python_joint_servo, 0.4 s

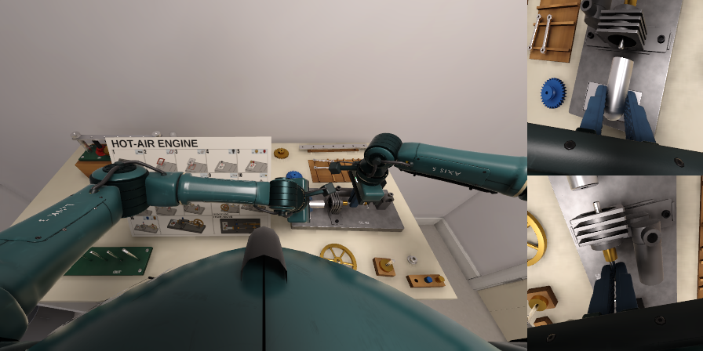R joints 71 55 -94 104 -108 75 143, 430 -267 84, 1 -4 -100, 100 -2 1, 4. L joints 62 9 -97 93 -147 55 2, 427 -133 76, 39 -45 -80, -89 2 -45, 22. Torso joints 490. Base. Head 0 50. Camera 107 0 593, 64 0 -77, 0 -100 0
right.servo_j([1.238, 0.958, -1.637, 1.809, -1.880, 1.314, 2.499])
right.gripper.move(0.004)
left.servo_j([1.074, 0.151, -1.686, 1.631, -2.561, 0.962, 0.032])
left.gripper.move(0.022)
torso.move(0.490)
base.move(0.000, 0.000, 0.000)
head.move(0.001, 0.874)

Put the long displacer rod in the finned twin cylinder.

right.servo_j([1.239, 0.960, -1.635, 1.812, -1.878, 1.316, 2.499])
right.gripper.move(0.000)
left.servo_j([1.082, 0.104, -1.681, 1.578, -2.540, 0.967, 0.016])
left.gripper.move(0.000)
